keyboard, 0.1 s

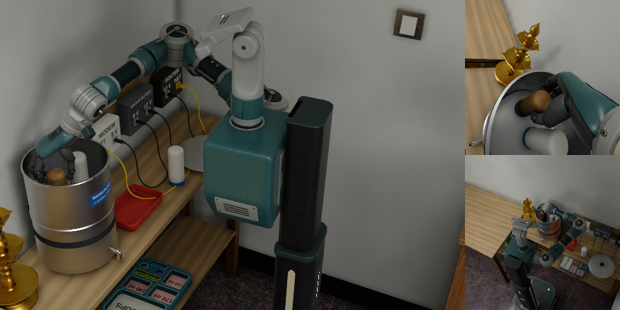R -437 1052 1431, 0 100 -1, -95 0 -32, 52, tips 17 14 125, 21 80 126, 3 81 126, -13 75 122, -28 76 110. Base. Camera 1331, 1 56 83, 100 -1 0

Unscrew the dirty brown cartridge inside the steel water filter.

> e11 z4
